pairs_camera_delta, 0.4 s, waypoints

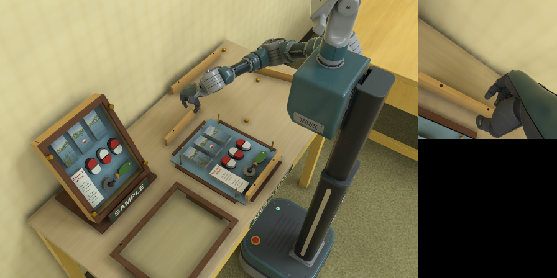R -75 -127 1666, 0 63 78, -78 -48 40, 20, tips 15 23 124, 15 72 126, 6 43 74, -10 41 66, -22 39 60. Base. Camera 1326, 0 -63 -77

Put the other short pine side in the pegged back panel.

position x=-35 y=+30 z=+38 rotation rx=-0.2 ry=-3.6 rz=-3.9 grip=-1 thumb thumb_x=+0 thumb_y=+0 thumb_z=+0 index index_x=-1 index_y=+0 index_z=+0 middle middle_x=+0 middle_y=+0 middle_z=-1 ring ring_x=+0 ring_y=+0 ring_z=-1 little little_x=+0 little_y=+0 little_z=+0 | base forward=+0 left=+0 turn_left=+0.0
